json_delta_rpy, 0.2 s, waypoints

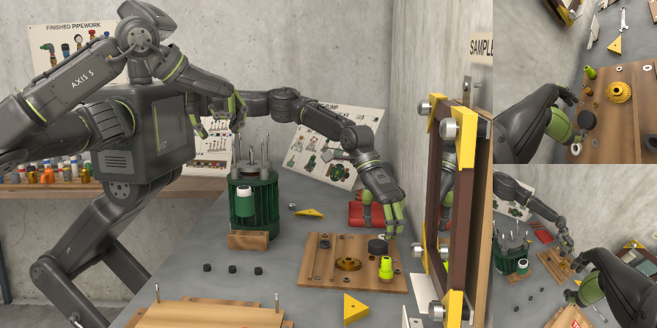R 374 -283 344, 1 25 -97, 81 56 15, 43, tips 15 18 124, 24 75 125, 6 76 126, -10 40 66, -22 40 60. L 653 -34 67, 0 0 -100, -72 70 0, 58, tips 15 -11 124, 24 -83 126, 6 -83 125, -10 -40 66, -22 -39 60. Base. Camera 724 -1034 487, -36 90 -25, 93 36 -5

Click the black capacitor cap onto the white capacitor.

{"right": {"position": {"x": 0.2, "y": 0.1, "z": 0.0}, "rotation": {"roll": -0.1, "pitch": 0.0, "yaw": 0.0}, "thumb": {"thumb_x": 0.3, "thumb_y": -0.4, "thumb_z": 0.0}, "index": {"index_x": 0.0, "index_y": -0.1, "index_z": 0.0}, "ring": {"ring_x": 0.0, "ring_y": -0.1, "ring_z": 0.0}, "little": {"little_x": 0.1, "little_y": 0.0, "little_z": 0.1}}, "left": {"position": {"x": -0.2, "y": -0.2, "z": -14.3}, "thumb": {"thumb_x": 0.0, "thumb_y": -0.7, "thumb_z": 0.1}, "index": {"index_x": 0.0, "index_y": -0.2, "index_z": 0.0}, "middle": {"middle_x": 0.0, "middle_y": 0.7, "middle_z": 0.2}, "ring": {"ring_x": -0.1, "ring_y": 0.1, "ring_z": -0.8}, "little": {"little_x": 0.1, "little_y": -0.1, "little_z": 0.0}}, "base": {"forward": 0.2, "left": -0.1, "turn_left": 0.0}}
